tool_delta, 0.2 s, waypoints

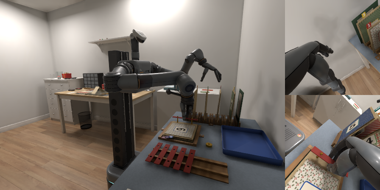R 230 290 795, -3 100 -6, 42 7 91, 15, tips 17 31 123, 25 63 124, 6 63 124, -14 42 57. L 503 116 1097, 0 100 0, -89 0 46, 96, tips 17 13 122, 29 -106 123, 6 -107 125, -18 -107 121. Base. Camera 348, -1 19 98, 100 3 0

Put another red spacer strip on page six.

R501501506502499500485t501510497i500495498m500494497r500501499 L500500500 B500500500
